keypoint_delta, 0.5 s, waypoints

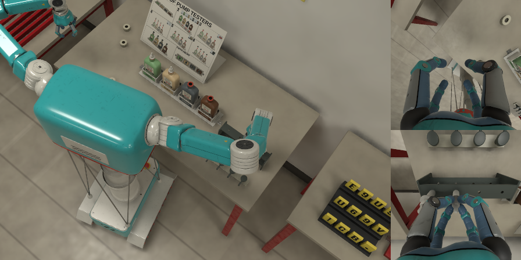R 320 1639 720, 1 100 1, -12 -1 99, 12, tips 0 -13 124, 13 0 124, 0 13 124, -13 0 124. L -497 1517 1182, -1 100 -1, 60 1 80, 50, tips 0 31 123, 32 0 123, 0 -32 123, -31 0 123. Base. Camera 1796, 4 91 42, 100 -4 0

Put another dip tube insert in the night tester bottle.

R500483500499499513502499489t500511493i482500490m500482489r518500490 L500500500503500504498500496t500500500i500500500m500499500r499500500 B500500500
